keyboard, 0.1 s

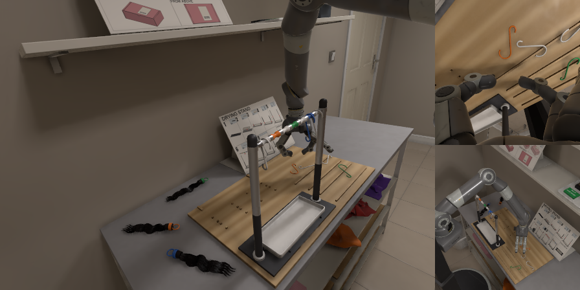R 285 474 854, 5 100 -2, 100 -5 2, 38, tips 0 -32 158, 30 124 157, 0 29 161, -30 124 157. Base. Camera 588, -5 42 91, 99 12 0

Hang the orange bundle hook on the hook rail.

> f15 w5 q1
